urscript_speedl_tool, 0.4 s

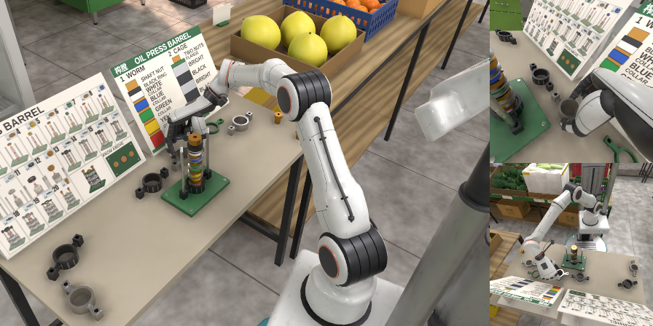R -138 935 1065, -2 94 -34, -100 0 7, 31, tips 21 29 177, 23 101 178, 9 62 94, -14 58 84, -30 58 76. Base. Camera 959, 4 67 74, 100 -6 0

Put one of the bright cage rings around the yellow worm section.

speedl(in_tool([0.019, -0.001, -0.050, 0.00, 0.00, 0.00]), a=5)
rq_move(224)
set_thumb([0.000, 0.000, 0.000])
set_index([-0.002, -0.002, 0.000])
set_middle([0.000, 0.006, -0.008])
set_ring([-0.002, 0.005, -0.008])
set_little([-0.001, 0.002, -0.005])
set_base([0.000, 0.000, 0.000])
